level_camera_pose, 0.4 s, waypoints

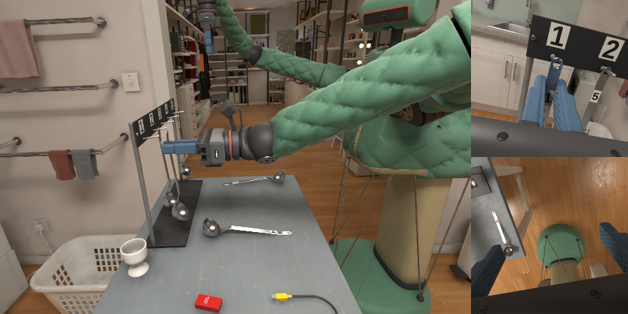R -95 -41 1062, 0 100 0, 1 0 100, 110. L -151 168 520, -100 0 -2, -2 0 100, 11. Camera 405, -1 35 94, 100 4 0
R476490515500600500501500600110 L462542380400500498498500600011

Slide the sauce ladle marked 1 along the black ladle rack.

L459542380400500498498500600000
